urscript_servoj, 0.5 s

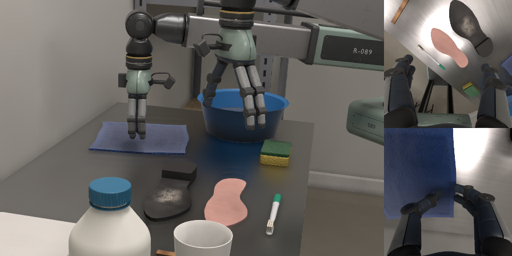R joints 24 95 261 0 -95 -82, 669 -448 53, -1 0 -100, 53 85 0, 20, tips 0 -19 145, 12 18 147, -12 18 147. L joints -24 106 274 0 -106 114, 659 -104 190, 0 0 -100, 0 -100 0, 126, tips 0 75 145, 12 -74 147, -12 -74 147. Torso joints 633. Camera 1251 701 462, -51 -81 -30, -85 52 4
servoj([0.4202, 1.6528, 0.261, -0.0027, -1.6594, -1.4364]) # right
rq_move(215) # right
set_thumb([0.000, -0.019, 0.145]) # right
set_index([0.012, 0.018, 0.147]) # right
set_middle([-0.012, 0.018, 0.147]) # right
servoj([-0.4219, 1.8513, 0.274, 0.0000, -1.8504, 1.9914]) # left
rq_move(0) # left
set_thumb([0.000, 0.075, 0.145]) # left
set_index([0.012, -0.074, 0.147]) # left
set_middle([-0.012, -0.074, 0.147]) # left
set_torso([0.633])

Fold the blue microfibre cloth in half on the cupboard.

servoj([0.4194, 1.6261, 0.259, -0.0018, -1.6303, -1.4360]) # right
rq_move(213) # right
set_thumb([0.000, -0.020, 0.146]) # right
set_index([0.012, 0.019, 0.146]) # right
set_middle([-0.012, 0.019, 0.146]) # right
